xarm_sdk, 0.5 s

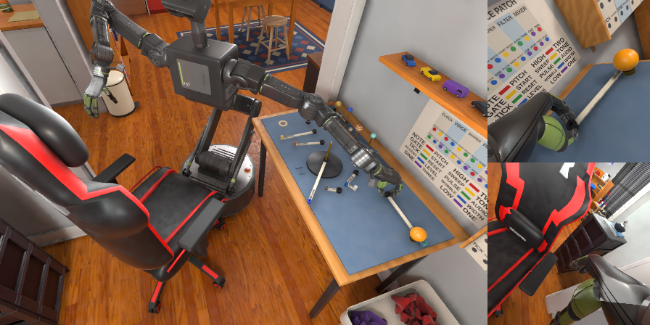R 380 -289 910, 0 0 -100, 100 0 0, 96, tips 15 -12 123, 21 106 124, 4 106 125, -13 107 122, -28 104 102. L 158 922 732, -5 24 -97, 32 -92 -24, 15, tips 17 -32 124, 24 -62 125, 6 -61 125, -10 -43 56, -22 -41 51. Base. Camera 971 679 1604, -60 -30 -74, -44 90 -1
right.set_servo_cartesian([379.9, -289.0, 910.3, 179.9, -0.1, 90.0])
right.set_gripper_position(850)
right.move_thumb(14.9, -12.1, 123.1)
right.move_index(21.1, 105.7, 124.2)
right.move_middle(3.9, 106.3, 125.3)
right.move_ring(-12.5, 106.7, 121.6)
right.move_little(-28.1, 104.4, 102.2)
left.set_servo_cartesian([157.9, 922.3, 731.7, -166.2, -1.7, 18.9])
left.set_gripper_position(130)
left.move_thumb(17.1, -31.9, 123.9)
left.move_index(23.9, -62.2, 125.4)
left.move_middle(5.8, -61.0, 124.6)
left.move_ring(-10.0, -43.2, 56.0)
left.move_little(-21.7, -41.5, 51.3)
base.move(0.0, 0.0, 0.0)

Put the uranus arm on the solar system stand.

right.move_thumb(14.9, -12.0, 123.1)
left.set_servo_cartesian([168.1, 917.9, 731.3, -166.7, -1.8, 11.5])
left.set_gripper_position(4)
left.move_thumb(17.5, -58.0, 113.4)
left.move_index(21.8, -48.3, 120.4)
left.move_middle(6.0, -49.0, 119.1)
left.move_ring(-10.4, -42.6, 56.1)
left.move_little(-21.2, -41.0, 51.7)
